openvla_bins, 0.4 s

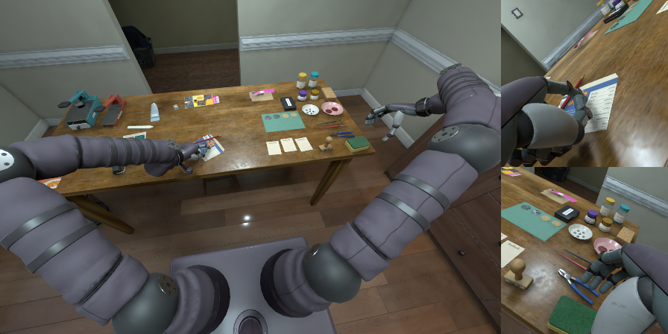R 535 -156 774, -29 63 72, -30 -78 55, 89, tips 15 -10 139, 21 94 141, 4 93 141, -13 95 136, -27 97 121. L -243 -33 876, 12 33 94, -37 89 -26, 0, tips 34 -88 106, 29 -117 140, 5 -31 68, -8 -30 61, -21 -30 57. Camera 1451, 0 -58 -82

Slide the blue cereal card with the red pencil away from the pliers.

128 128 128 128 128 128 199 128 128 128 128 128 128 128 128 128 128 128 128 128 128 128 127 130 133 128 128 128 0 128 128 128 128 128 128 128 128 128 128 128 128 128 128 128
